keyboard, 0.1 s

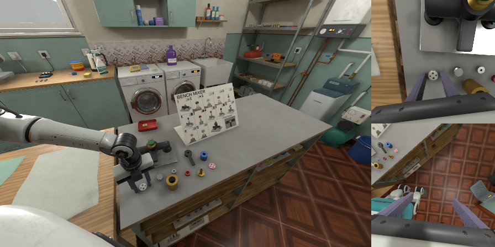R 391 127 -9, 0 100 0, 92 0 -38, 128. L -186 543 255, -1 100 0, 87 1 50, 45. Base. Head 22 38. Camera 558, 0 61 79, 100 0 0

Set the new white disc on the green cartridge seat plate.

L> x17
